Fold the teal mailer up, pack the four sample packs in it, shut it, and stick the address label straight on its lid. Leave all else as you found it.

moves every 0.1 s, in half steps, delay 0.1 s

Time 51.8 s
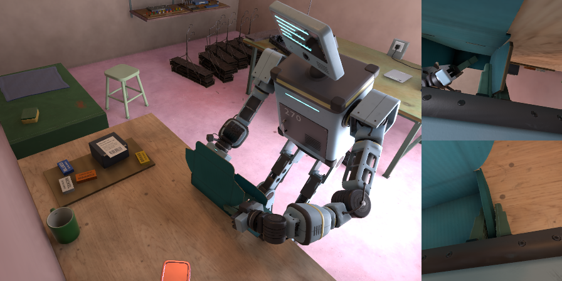C538 R505711461443567452436502577013e549721549 L529711420440541568425499434003e633690410

hold
hold
hold
R492546497497504508490 L503508516501510496500
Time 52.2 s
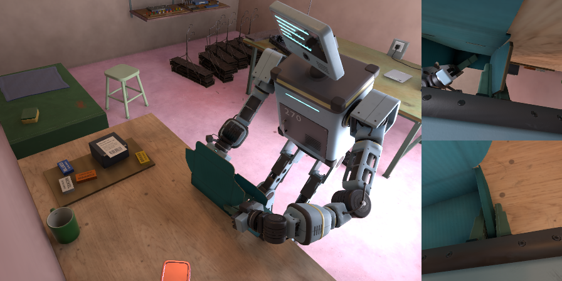C538 R505712462444568453436501577013e549721548 L529711420440541568425499434003e633690410

R495540496497500509500e503512528 L502506511501508498500
R498526495497496509500 L501502504501504498500
R499514496497492509494 L502500501500502500510
R499508496495492509495 L507496492500504500508
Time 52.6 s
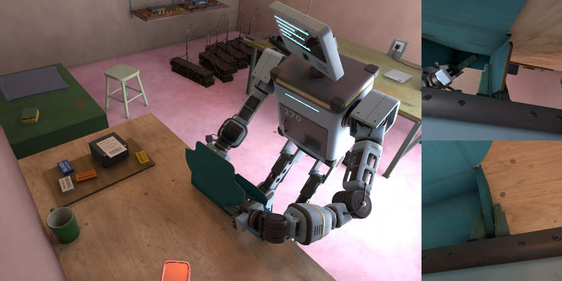C538 R505712461446569451434501575010e547720550 L529711420439541567426498433004e634691410

R499502496495494509495 L517488482501504498515
L531476464
L545472450500502500500e529478476
R497508501 L550470441494506506500e529474476
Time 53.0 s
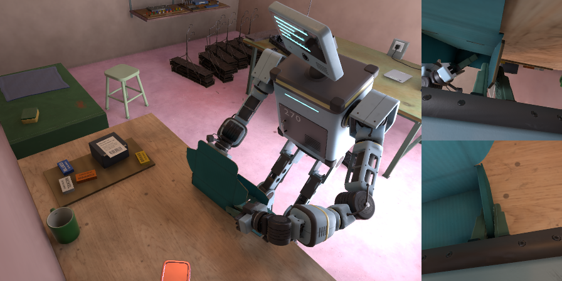C538 R506711461446566448431501572009e547721551 L534707414440541568425499434020e638688407

L549476443485512512500e524476481
L543486449469522521500
L534500457455532531494
L525506464447538537500
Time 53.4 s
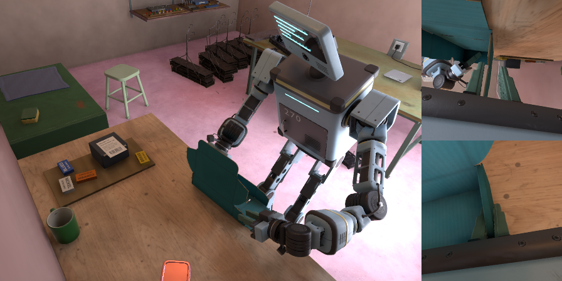C538 R506711461446566448431501572009e547721551 L544702403443546568419479446026e641683403

L517512468444542540493
L507514475441542541500
L494518481441542543495
L484520486441542543500
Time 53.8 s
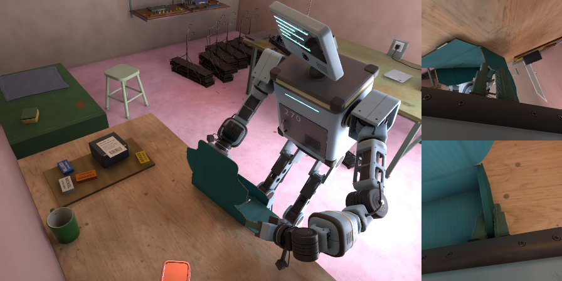C538 R506711461446566448431501572009e547721551 L547705396448557564421440489010e639680403

L479520488443542542497
L474522495447538537500e489496502
L471522505455530531495
L466522520472520520500
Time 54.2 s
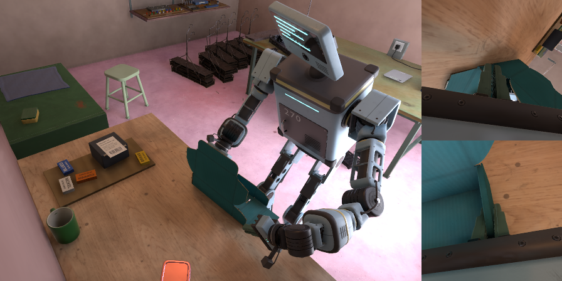C538 R506711461446566448431501572009e547721551 L542709395448565555445425537000e636680404

L466524533484512509500
L480520540492504504500
L501516540
L523510538492496504500
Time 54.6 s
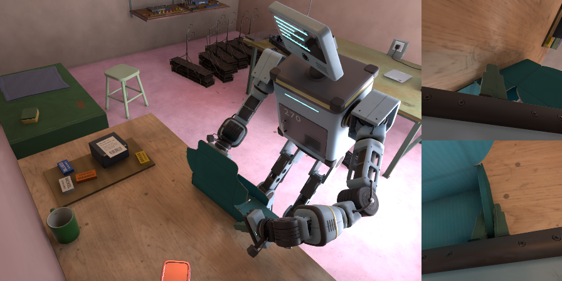C538 R506711461446566448431501572009e547721551 L537713402447567551454426550000e636684405

L534506537484492505500
L533504541472488507500
L522504546461484508500
L509504554451484502500
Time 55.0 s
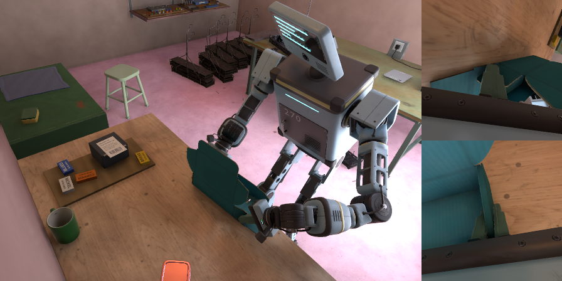C538 R506711460447566447430501571009e547721551 L543714410440572536454433558000e652687403

L497502558444484496500
L482502553446484490500
L471500543450484485500
L462500531460486482500
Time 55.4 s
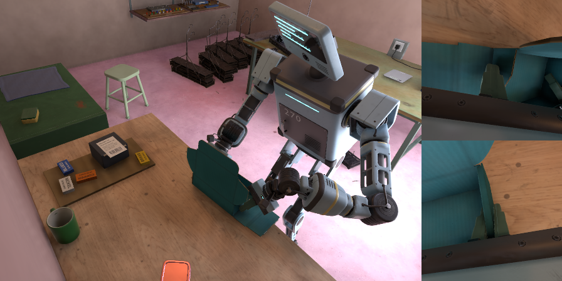C538 R506711460446566447430501572009e547721551 L542714421441581498444461573000e644685404

L457498521470490481500
L457500508482494485500
L461500502490496492500
L475500498497498497500
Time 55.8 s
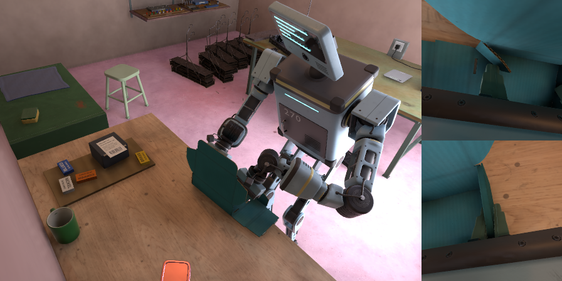C538 R506711461446566448431501572009e547721551 L533714425451585478436483574000e628683409

hold
L512500496505502504500e518498489
L534502495510504508500
L550504483523508512500
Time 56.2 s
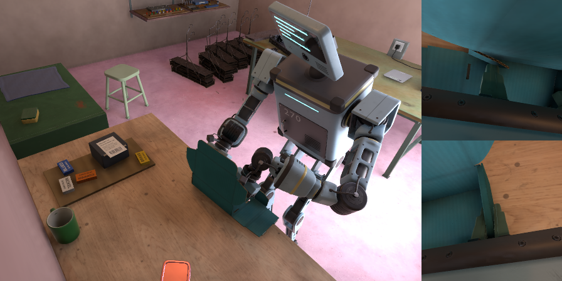C538 R506711461446566448431501572009e547721551 L533713425451584479436481574000e631683407

L560502472538512517500
L567496464546514514500
L574492464546514503500
L581490475536512487500
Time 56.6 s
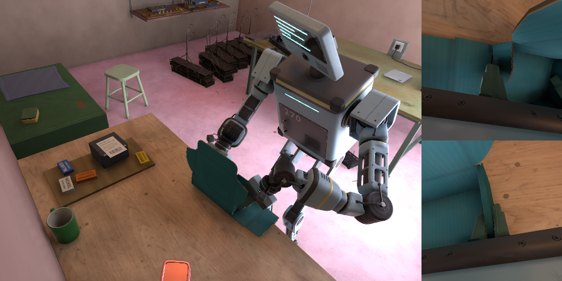C538 R506711461446566448431501572009e547721551 L546713419442582507445455571000e654685401

L590490491524510472500e551468481
L593490507517508468500
L592492517514508467500
L581496530512506472500
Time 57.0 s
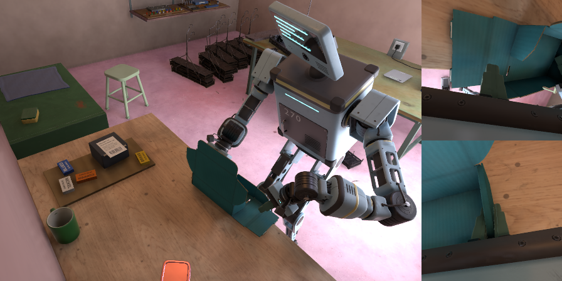C538 R506711461446566448431501572009e547721551 L566711418459588525441453566000e664679398

L565500539509504480500
L540508550504504489500
L513510553
L485512550501500498500
